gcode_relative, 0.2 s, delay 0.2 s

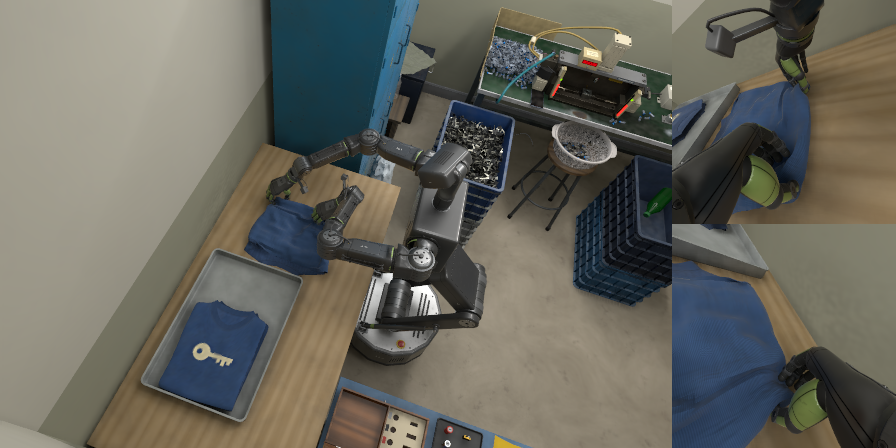R 657 -59 827, 0 0 -100, 84 54 0, 35, tips 15 22 124, 21 71 125, 4 72 125, -13 72 122, -27 74 109. L 452 -49 832, 7 -13 -99, -88 -47 0, 35, tips 15 -22 124, 21 -71 125, 4 -71 125, -13 -72 121, -27 -74 109. Base. Camera 234 1026 2490, 8 -53 -84, -95 -28 9

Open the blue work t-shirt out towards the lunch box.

T1 G91 G1 X-0.8 Y0.4 Z10.5 A0.0 B0.0 C0.0 S34.3
T2 G91 G1 X0.0 Y-0.7 Z10.2 A0.0 B0.0 C0.0 S34.8
